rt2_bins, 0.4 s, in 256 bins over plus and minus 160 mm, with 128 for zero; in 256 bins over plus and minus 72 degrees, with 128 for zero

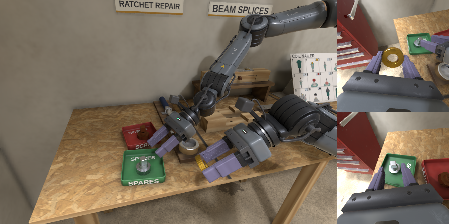R 705 88 81, 72 46 -53, 54 -84 0, 46. L 579 220 147, 80 16 -58, 3 -97 -23, 56. Base. Camera 667 516 443, 1 -88 -48, -100 -3 4

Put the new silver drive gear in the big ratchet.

0 144 138 116 128 128 128 131 128 128 128 128 128 128 128 128 128 128
